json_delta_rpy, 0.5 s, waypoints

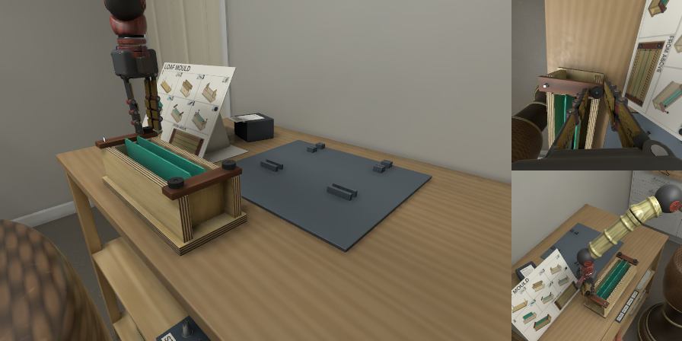R 449 531 138, 1 0 -100, 97 23 1, 34. Base. Camera 183 -218 325, 59 70 -40, 76 -65 -1

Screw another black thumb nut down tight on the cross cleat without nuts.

{"arm": {"position": {"x": 0.2, "y": -0.1, "z": 0.0}, "rotation": {"roll": -0.1, "pitch": 0.2, "yaw": 69.9}}, "base": {"forward": 0.0, "left": -0.8, "turn_left": 0.0}}
